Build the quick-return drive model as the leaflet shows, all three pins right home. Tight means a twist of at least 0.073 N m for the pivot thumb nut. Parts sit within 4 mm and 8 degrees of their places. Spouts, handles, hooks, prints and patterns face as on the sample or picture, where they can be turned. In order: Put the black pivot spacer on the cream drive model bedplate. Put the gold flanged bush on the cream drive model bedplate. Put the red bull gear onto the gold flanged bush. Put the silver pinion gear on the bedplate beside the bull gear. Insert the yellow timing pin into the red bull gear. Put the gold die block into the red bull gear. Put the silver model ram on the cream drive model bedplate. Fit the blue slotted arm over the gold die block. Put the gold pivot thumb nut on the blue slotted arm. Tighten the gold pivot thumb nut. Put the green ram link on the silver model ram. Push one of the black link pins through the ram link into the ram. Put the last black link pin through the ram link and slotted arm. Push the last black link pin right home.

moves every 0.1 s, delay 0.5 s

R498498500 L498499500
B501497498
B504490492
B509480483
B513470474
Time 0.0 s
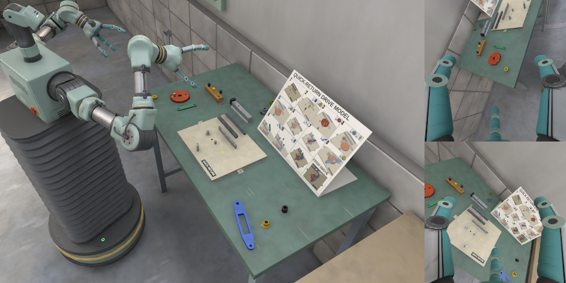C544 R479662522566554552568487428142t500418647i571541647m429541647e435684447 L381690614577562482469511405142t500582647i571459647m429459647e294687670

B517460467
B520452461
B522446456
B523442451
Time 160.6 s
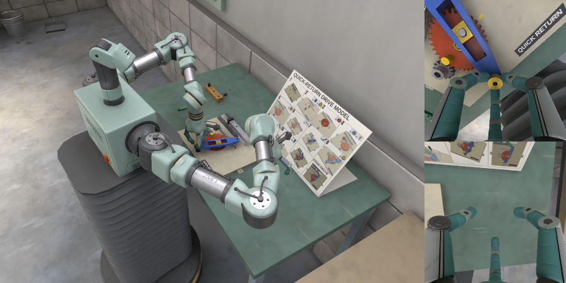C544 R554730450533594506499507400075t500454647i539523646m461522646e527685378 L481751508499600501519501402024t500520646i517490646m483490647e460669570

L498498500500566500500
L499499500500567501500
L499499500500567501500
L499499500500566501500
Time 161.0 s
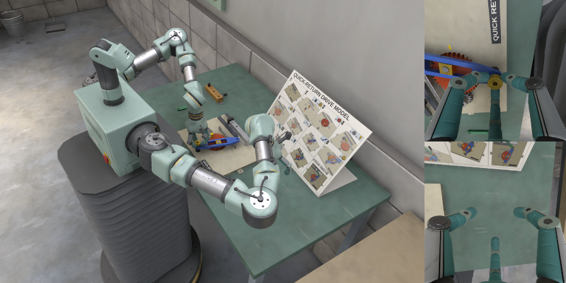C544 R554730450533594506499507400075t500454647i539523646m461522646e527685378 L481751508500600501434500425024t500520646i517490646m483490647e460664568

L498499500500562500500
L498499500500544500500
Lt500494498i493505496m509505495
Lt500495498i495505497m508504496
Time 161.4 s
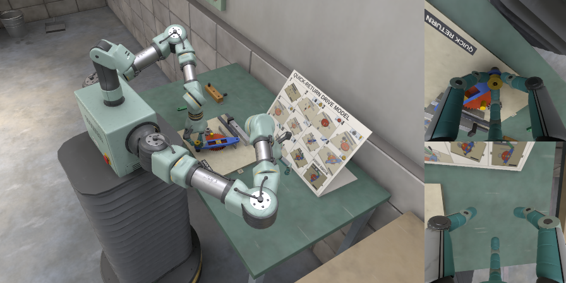C544 R554730450533594506499507400075t500454647i539523646m461522646e527685378 L481751508500600501400500497024t500520646i517489646m482490647e460659565

Lt500496499i496504498m506503497
Lm506504497
Lt500497499i497502499m505503498
L498498500500498500500t500499499i499501499m502501499
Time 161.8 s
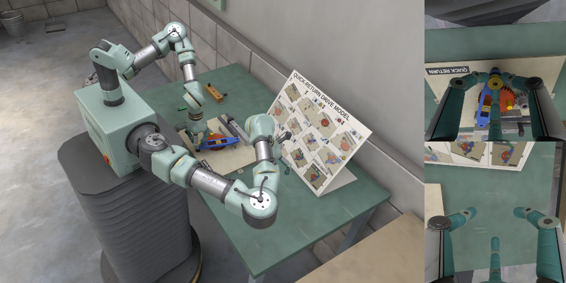C544 R554730450533594506499507400075t500454647i539523646m461522646e527685378 L481751507500600501417499556024t500520646i517490646m482490647e460655563

L498498500500496500500t500501500i501500500m499500500
L498499500500492500500t500502500i502499500m498499500
L499499500500486500500t500503500i502499500m498499500
L499499500500469499500
L499499501500452499500
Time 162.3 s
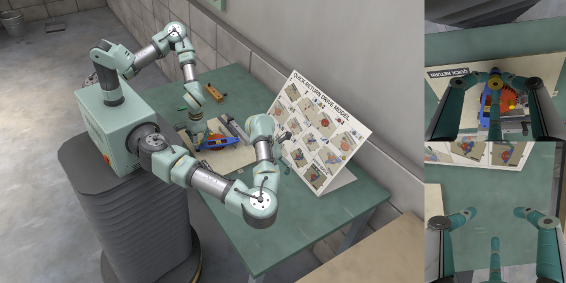C544 R554730450533594506499507400075t500454647i539523646m461522646e527685378 L481751507500600501421499561024t500520647i517490646m482490646e460654563

L498499500500440499500i501499500m499500500
L498499501500435500500
L499499500500434499500
L499499500500434499500
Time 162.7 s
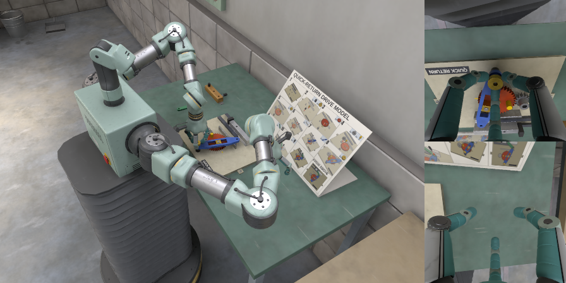C544 R554730450533594506499507400075t500454647i539523646m461522646e527685378 L480751507499600501416499554029t500522647i519489646m480488647e460655563

L498499500500435499500i501500500
L498499500500435499500
L498499500500434500500
L499499500500434500500
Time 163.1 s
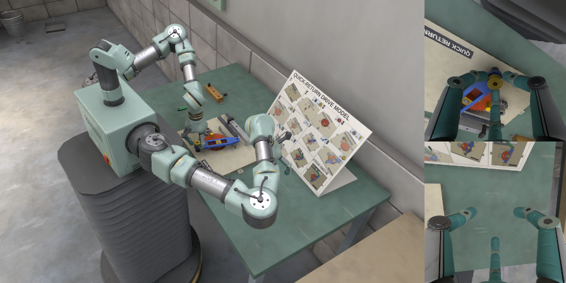C544 R554730450533594506499507400075t500454647i539523646m461522646e527685378 L481751507500600501400500492031t500524647i520488646m479488647e460658565

L499499500500434499500e499521508
L499499500500435499500
L498499500500435499500
L498499501500434500500
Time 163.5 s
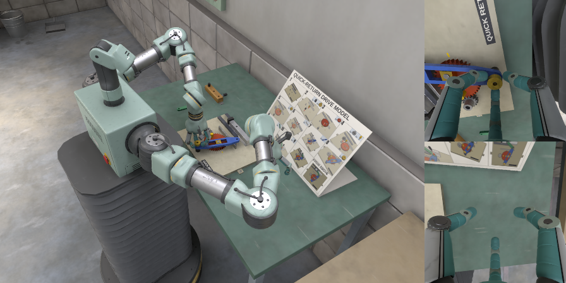C544 R554730450533594506499507400075t500454647i539523646m461522646e527685378 L481751507500600501429500429032t500524647i521488646m479488647e460663568

L498499500500434500500
L499499500501434500500
L499499500501435499500
L499499500501435499500
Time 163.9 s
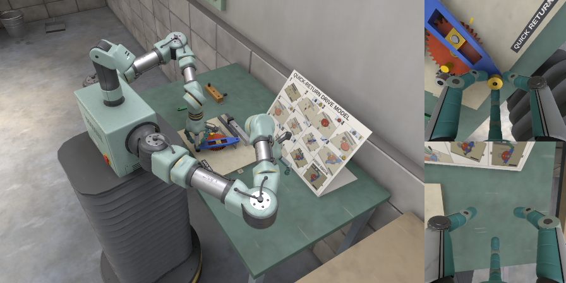C544 R554730450533594506499507400075t500454647i539523646m461522646e527685378 L481751507500600500512500401032t500524647i521488646m479488647e459670570

L498499500500435499500
L498499500500434500500
L498499500500434500500
L499499500500434500500
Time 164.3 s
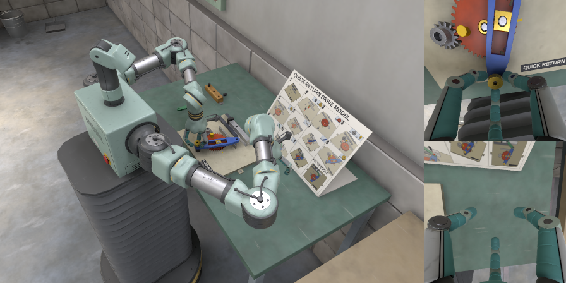C544 R554730450533594506499507400075t500454647i539523646m461522646e527685378 L481751508499600500580501440032t500524647i521488646m479488647e459677572

L499499500500435499500
L499499500500435499500
L498499500500435499500e498527497
L498499500500434500500
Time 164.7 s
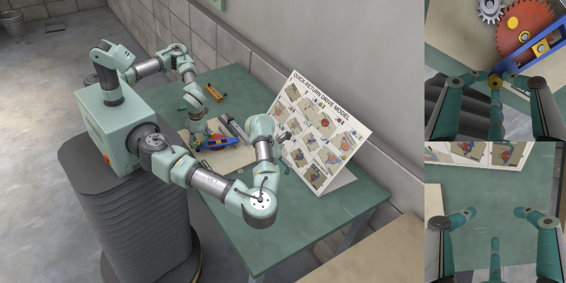C544 R554730450533594506499507400075t500454647i539523646m461522646e527685378 L480751507500600501599500516032t500524647i521488646m479488647e458684573

L498499500500434500500
L499499500500434500500
L499499500501435500500
L499499500501438500500t500496500i497501500m504502500
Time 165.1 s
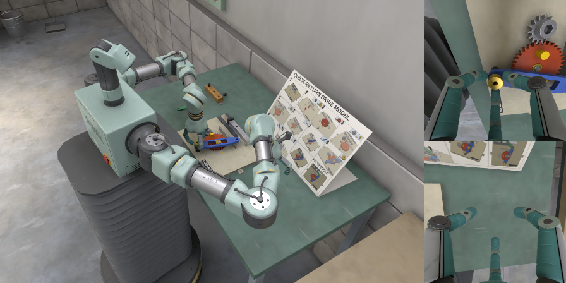C544 R554730450533594506499507400075t500454647i539523646m461522646e527685378 L481751507500600500565500576032t500524647i521488646m479488647e458692573

L498499500500455500500t500495500i496502500m505502500
L498499500500474499500t500495500m505502500
L498499500500489499500t500499500i496502500m502501500
L499499500500494500500i496502500m500501499
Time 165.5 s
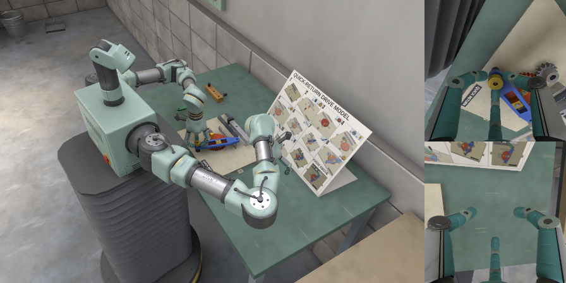C544 R554730450533594506499507400075t500454647i539523646m461522646e527685378 L480751507500600500479500598032t500524647i521488646m479488647e457702572

L499499500500499500500t500497499i498501499m504503498
L499499500500502500500t500493497i494503497m509505496
L498499500500507500500i496503497m508504497
L498498500500513500500t500494498
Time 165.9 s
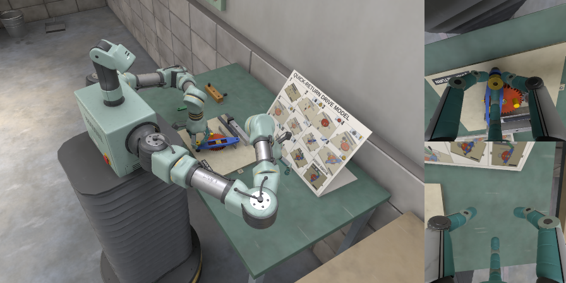C544 R554730450533594506499507400075t500454647i539523646m461522646e527685378 L481751507500600500428499569026t500521647i518490646m482489647e456708571

L498498500500530500500
L499498500500548500500
L498499500500560500500
L499499500500565500500e502479504
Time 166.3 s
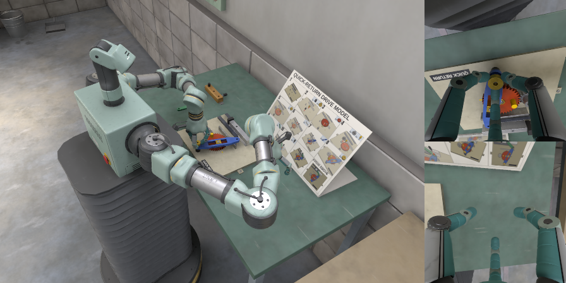C544 R554730450533594506499507400075t500454647i539523646m461522646e527685378 L481751507500600501426499567024t500520647i517490646m482490647e456708571

L498498500500566500500t500494498i494503498m508505497
L498498500500566501500t500493497i493504497m508505496
L498499500500566501500
L499499500499566501500m509505496
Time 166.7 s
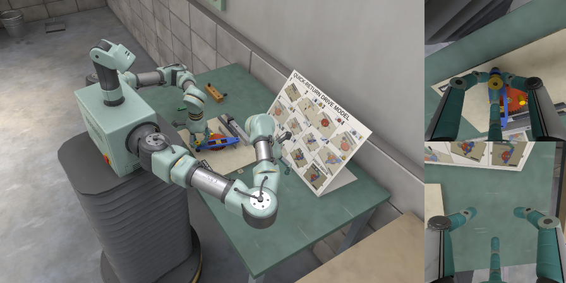C544 R554730450533594506499507400075t500454647i539523646m461522646e527685378 L481751508500600501450499587024t500520647i517490646m483490647e457704571

L498498500499566500500
L498498500499566500500
L498498500500566500500
L498499500500566500500
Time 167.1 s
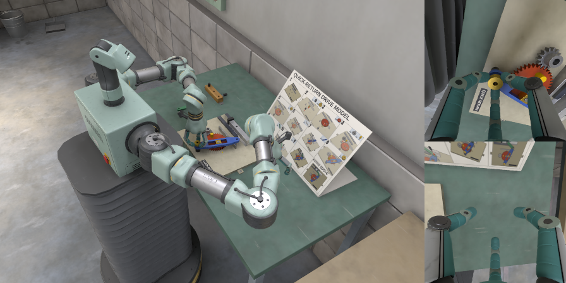C544 R554730450533594506499507400075t500454647i539523646m461522646e527685378 L481751508500600501518499598023t500520647i517490646m483490647e458696573

L498499500500566500500
L498499500500566500500
L499498500500566501500
L499498500500566501500
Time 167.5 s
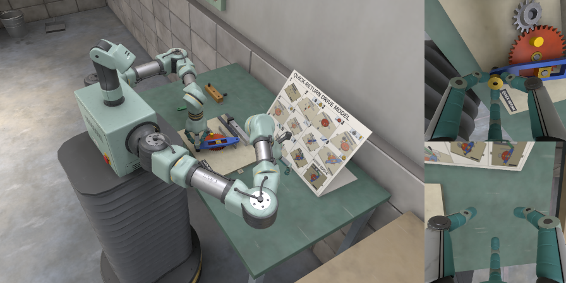C544 R554730450533594506499507400075t500454647i539523646m461522646e527685378 L481751508500600500589500546023t500520647i517490646m483490647e458687573

L499498500500566501500
L498499500499566500500
L498499500499566500500
L498498500499566500500
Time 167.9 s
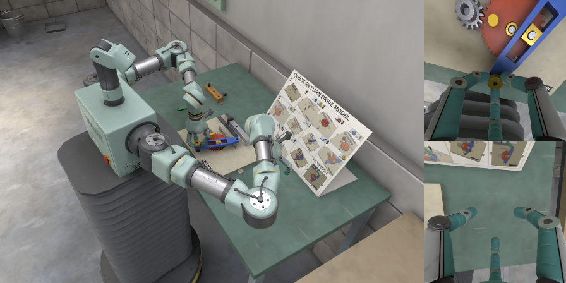C544 R554730450533594506499507400075t500454647i539523646m461522646e527685378 L481751508500600501594500467023t500520647i517491646m484490647e459679572

L498498500500566500500
L498499500500566500500
L498499500500566500500
L499498500500566500500e501489494
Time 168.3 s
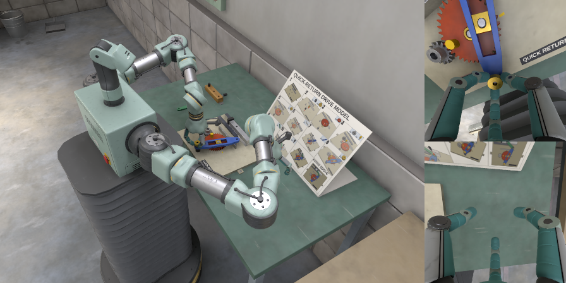C544 R554730450533594506499507400075t500454647i539523646m461522646e527685378 L481751507499600501550501414023t500519647i517490646m484490647e459671570

L499498500500567500500i492505496m507506496
L499499500500567501500
L499499500500566501500
L498498500500566501500
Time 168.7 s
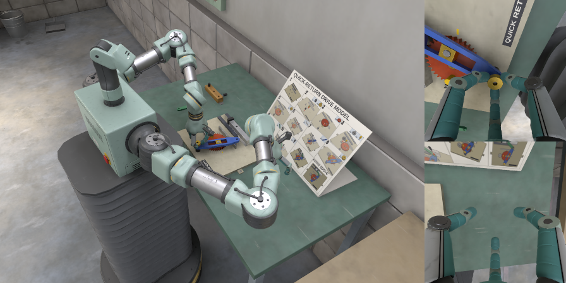C544 R554730450533594506499507400075t500454647i539523646m461522646e527685378 L481751508500600501463501407023t500519646i517490646m484490647e460665568

L498498500500566500500
L498498500499563500500
L498499500499544500500
L499498500500522500500t500493497i494505497m509505496
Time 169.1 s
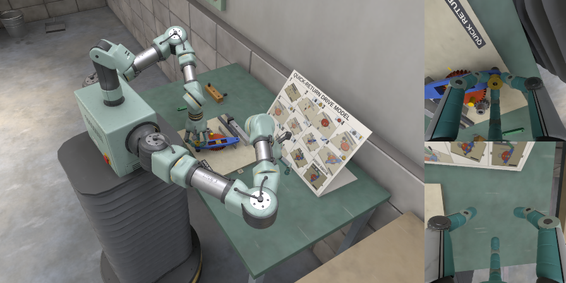C544 R554730450533594506499507400075t500454647i539523646m461522646e527685378 L481751508500600501407500464023t500519646i517490646m483490647e460660566

Lt500494498i495504498m508504497
Lt500495498i497504498m507504497
Li496504498
L498499500t500496498i497503498m505503498
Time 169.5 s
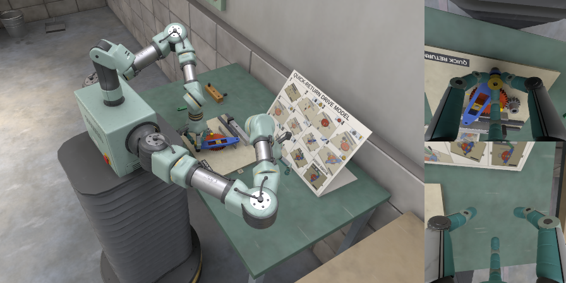C544 R554730450533594506499507400075t500454647i539523646m461522646e527685378 L481751507500600501406499533023t500519646i517490646m483490647e460656563

L498499500500498500500t500498499i499501499m502501499
L498499500500496500500t500501500i500499500m499500500
L498498500500492500500t500502500i502499500m498499500
L498499500500486500500t500503500i503498500m497498500
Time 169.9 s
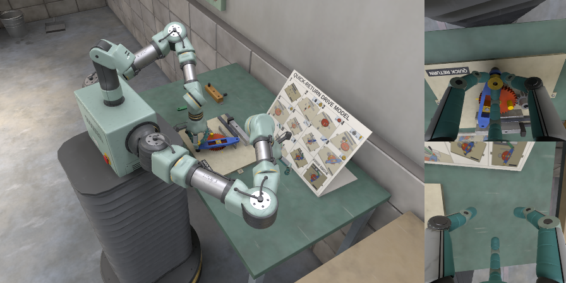C544 R554730450533594506499507400075t500454647i539523646m461522646e527685378 L481751508500600501419499558023t500520647i517490646m483490647e460655563

L498499500500469500500t500503500
L499499500500452499500i501499500
L499499500500440499500
L499499501500435499500i500500501m499500500
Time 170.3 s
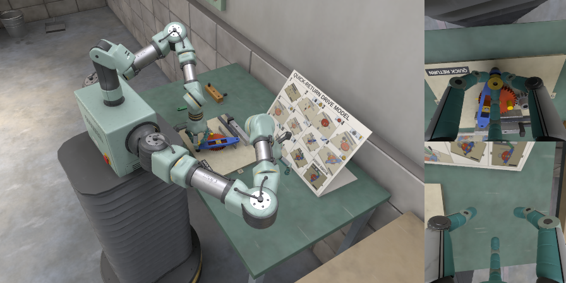C544 R554730450533594506499507400075t500454647i539523646m461522646e527685378 L481751508500600501418499558024t500520647i518490646m482489647e460655563

L498499501500434499500
L498499500500434500500
L498499500500435500500i501500500
L499499500500434499500
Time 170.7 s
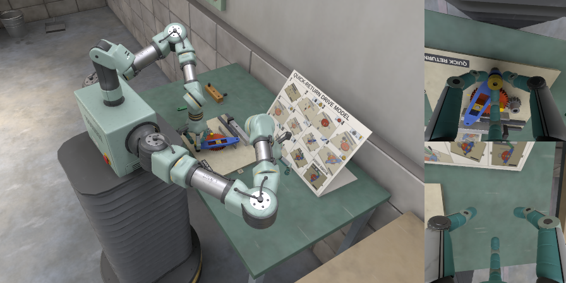C544 R554730450533594506499507400075t500454647i539523646m461522646e527685378 L481751507500600501404499527031t500524647i520488646m480488647e460656564

L499499500500434499500
L498499500500434499500
L498499500500435500500
L498499500500435500500
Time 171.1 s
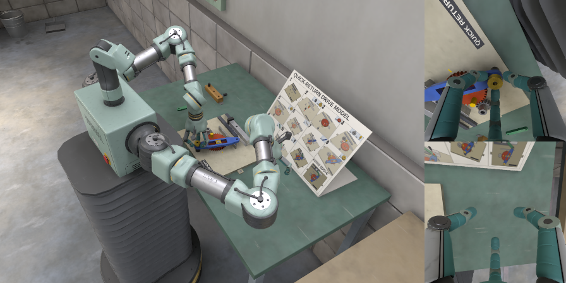C544 R554730450533594506499507400075t500454647i539523646m461522646e527685378 L481751508500600501409500459032t500524647i521488647m479488647e460661566

L499499500500434500500
L499499500501434499500
L499499500501434499500
L498499500501435499500
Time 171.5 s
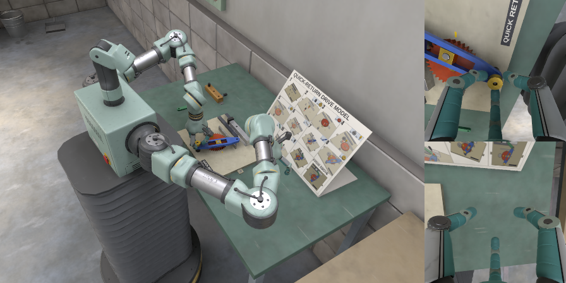C544 R554730450533594506499507400075t500454647i539523646m461522646e527685378 L481751507500600500476500403033t500524647i521488647m479488647e459666569

L498498500500435500500
L498499500500435500500
L499499501500434499500
L499499500500434499500
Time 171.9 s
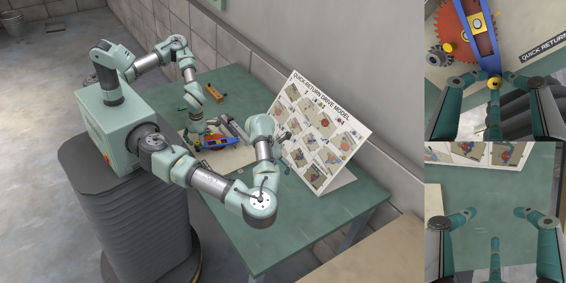C544 R554730450533594506499507400075t500454647i539523646m461522646e527685378 L481751507499600500554500416033t500524647i521488647m479488647e459673571

L498499500500434499500e498528501
L498499500500435500500
L499499500500435500500
L499499500500435500500
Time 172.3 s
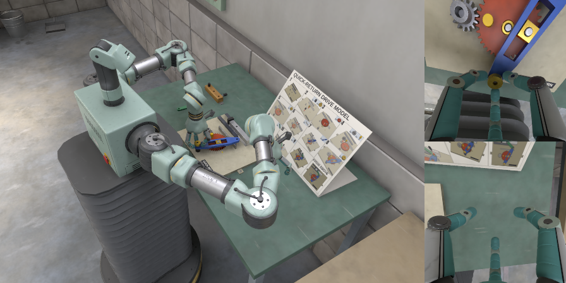C544 R554730450533594506499507400075t500454647i539523646m461522646e527685378 L480751507499600500598501480033t500524647i521488647m479488647e459680573

L499499500501434500500
L499499500501434500500
L498499500501434499500
L498499500500435499500
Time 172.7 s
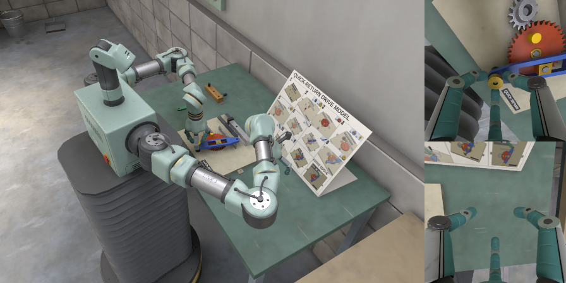C544 R554730450533594506499507400075t500454647i539523646m461522646e527685378 L480751507500600500582500557033t500524647i521488647m479488647e458689574

L498499500500435499500
L499499500500438499500t500495500i496502500m504503500
L499499500500455500500t500494500i495502500m505503500
L499499500500474500500i495502500m505503500
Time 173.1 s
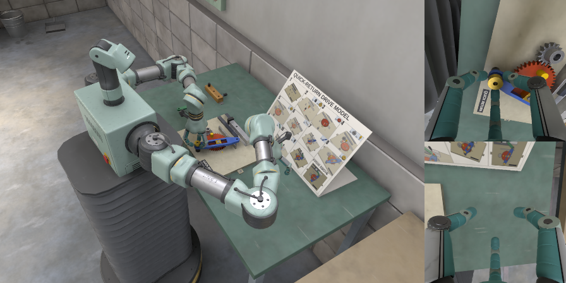C544 R554730450533594506499507400075t500454647i539523646m461522646e527685378 L481751508499600501516500599033t500524647i521488647m479488647e457697573

L499499500500488500500t500499500i495503500m505503500
L498499500500494500500t500497499i498501499m503502499
L498499500500499500500t500493497i494503497m507504496
L498499500500503500500t500491496i491505495m509506495
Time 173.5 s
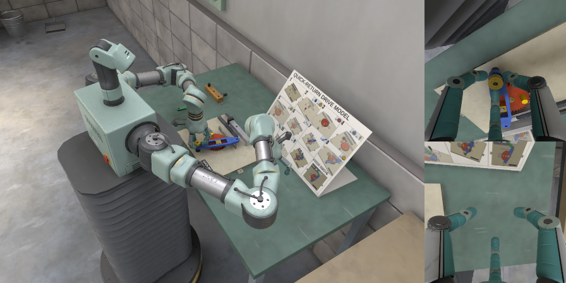C544 R554730450533594506499507400075t500454647i539523646m461522646e527685378 L481751507500600501441500581032t500523647i521488647m479488647e456706571

L498499500500507500500
L498498500500512500500
L499498500500530500500
L499499500500548500500
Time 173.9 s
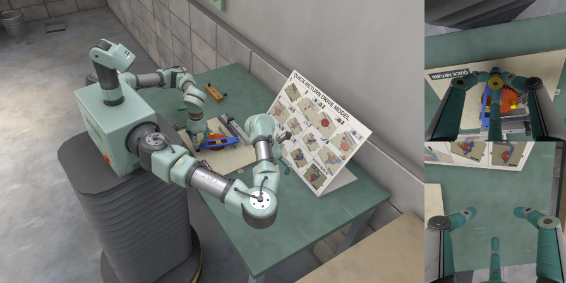C544 R554730450533594506499507400075t500454647i539523646m461522646e527685378 L481751507500600500423499564025t500521647i518490647m482490648e456708571

L499498500500560500500
L498498500500564500500
L499498500499566500500
L499498500499566500500e502479502
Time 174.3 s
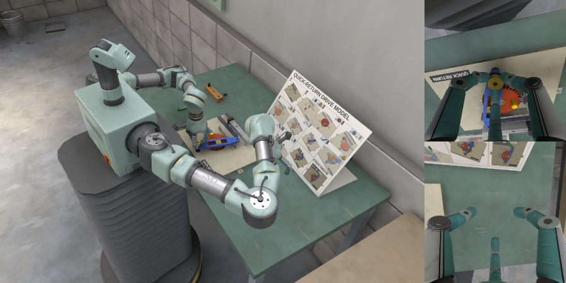C544 R554730450533594506499507400075t500454647i539523646m461522646e527685378 L481751507500600501427499569023t500519647i517490646m483490647e456707571

L499498500500566500500
L498499500500566500500
L498499500500566500500
L499498500500566501500
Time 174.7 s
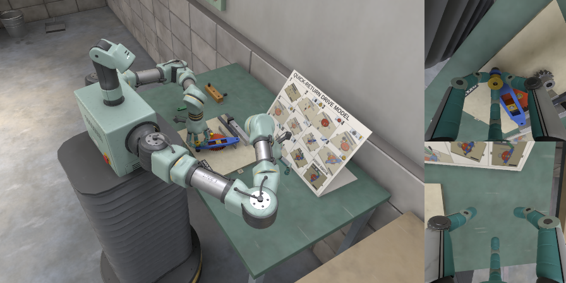C544 R554730450533594506499507400075t500454647i539523646m461522646e527685378 L481751508500600501484499599023t500519647i517490646m483490647e457700572

L499498500500566501500
L498498500500566500500
L498498500499566500500
L498499500499566500500
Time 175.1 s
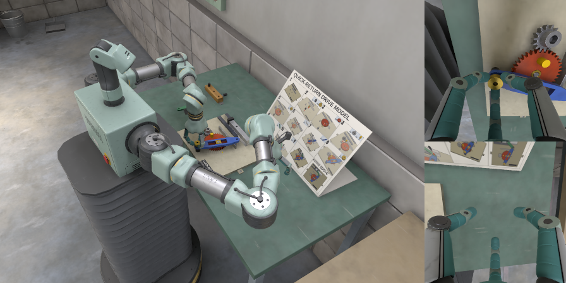C544 R554730450533594506499507400075t500454647i539523646m461522646e527685378 L481751508500600501560499580023t500520647i517490646m483490647e458692573

L498499500500566501500
L498498500500566500500
L498498500500566500500
L498498500500566500500
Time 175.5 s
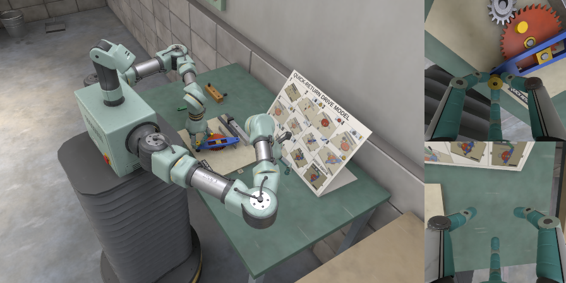C544 R554730450533594506499507400075t500454647i539523646m461522646e527685378 L481751508500600501599500511023t500519647i517490646m483490647e459683573

L498499500500566501500
L498498500500566501500
L498498500500566500500
L498499500499566500500
